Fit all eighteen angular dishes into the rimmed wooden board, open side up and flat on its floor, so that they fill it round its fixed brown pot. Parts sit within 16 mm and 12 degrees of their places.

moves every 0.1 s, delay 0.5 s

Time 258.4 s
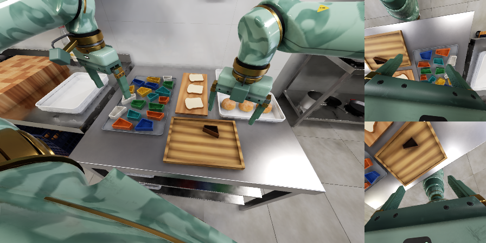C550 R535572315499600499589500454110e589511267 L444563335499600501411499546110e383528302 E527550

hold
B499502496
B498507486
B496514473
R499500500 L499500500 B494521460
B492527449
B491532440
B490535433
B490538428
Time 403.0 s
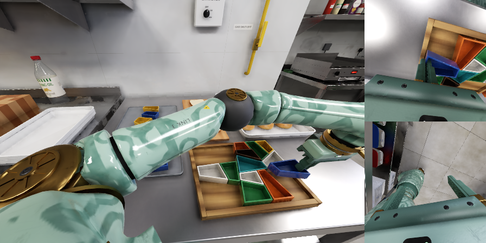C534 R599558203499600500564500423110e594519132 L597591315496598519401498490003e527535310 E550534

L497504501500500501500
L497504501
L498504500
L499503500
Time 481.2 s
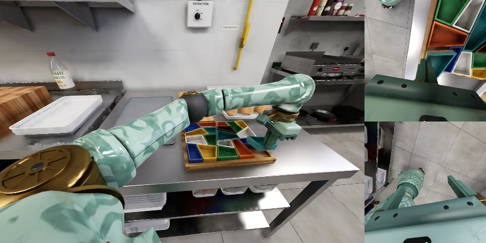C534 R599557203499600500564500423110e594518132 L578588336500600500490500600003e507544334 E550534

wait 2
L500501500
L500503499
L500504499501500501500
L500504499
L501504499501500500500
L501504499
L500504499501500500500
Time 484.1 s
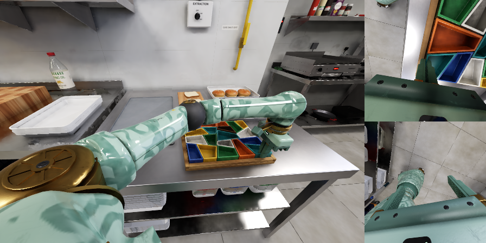C534 R599557203499600500564500423110e594518132 L578600336499600502490498599003e506551334 E550534

L500501500500500500508
hold
L499499500
L499495500
L499489500
L497479498
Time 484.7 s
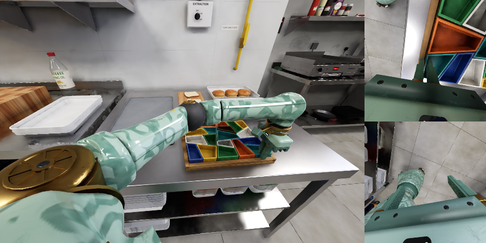C534 R599557203499600500564500423110e594518132 L578600336499600502490498599013e506552334 E550534

L492466495
L481456490
L465450482
L455450477
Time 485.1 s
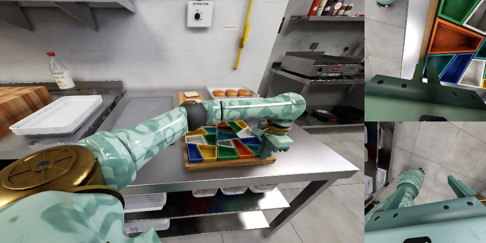C534 R599557203499600500564500423110e594518132 L578599336499600502490498600011e506550334 E550534

L454453476e468466513
L463461480499500502540e475472507
L477474488499500502540
L489485494499500502540
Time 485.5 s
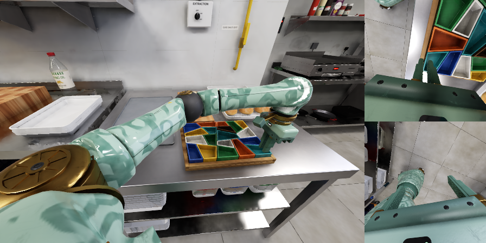C534 R599557203499600500564500423110e594518132 L572583333500600502490498599011e499539339 E550534

L496494497499500501540
L499499499499500500540
L499500500500500500523
hold
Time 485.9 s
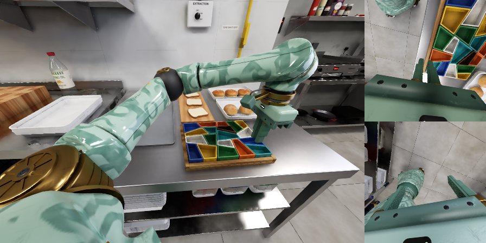C534 R599557203499600500564500423110e594518132 L556565324500600503490497599035e488527343 E550534

hold
hold
hold
hold
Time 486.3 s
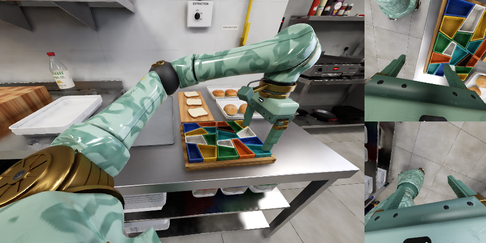C534 R599557203499600500564500423110e594518132 L554562323500600502490498600109e487526343 E550534

hold
hold
hold
hold
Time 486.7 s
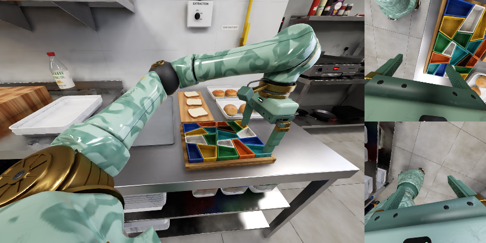C534 R599557203499600500564500423110e594518132 L554562323499600502490498600110e487526343 E550534

hold
hold
hold
hold
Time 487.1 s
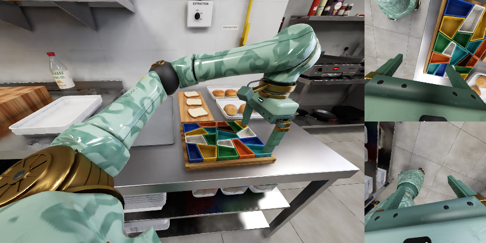C534 R599557203499600500564500423110e594518132 L554562323499600502490498600110e487526343 E550534

done
